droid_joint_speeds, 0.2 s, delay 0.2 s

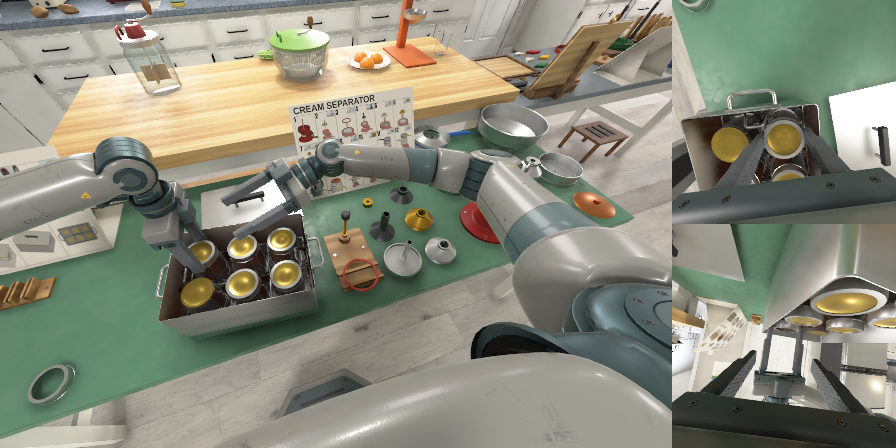R joints 64 35 -78 100 -46 39 -71, 543 77 212, -17 95 -26, -98 -18 0, 100. L joints 80 42 -86 118 -98 91 -18, 525 183 137, 0 0 -100, 100 -7 0, 73. Torso joints 695. Base. Camera 126 -24 653, 58 -19 -79, -32 -95 0

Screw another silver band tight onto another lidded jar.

[0.00, 0.01, 0.00, 0.01, 0.00, -0.01, 0.00, 0.22, 0.13, 0.01, 0.08, 0.04, 0.16, 0.11, 0.10, 0.51, 0.001, 0.000, 0.000, 0.00]
